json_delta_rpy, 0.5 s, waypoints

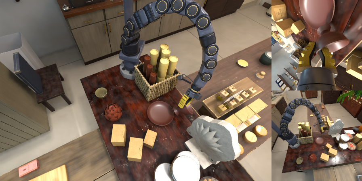R 354 -256 1054, -25 -50 -83, 69 52 -51, 1. Camera 226 -633 1666, -17 53 -83, 96 29 0

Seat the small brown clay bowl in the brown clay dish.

{"arm": {"position": {"x": -69.5, "y": -48.1, "z": -3.7}, "rotation": {"roll": 18.9, "pitch": -23.4, "yaw": 13.3}, "grip": 0.00}}
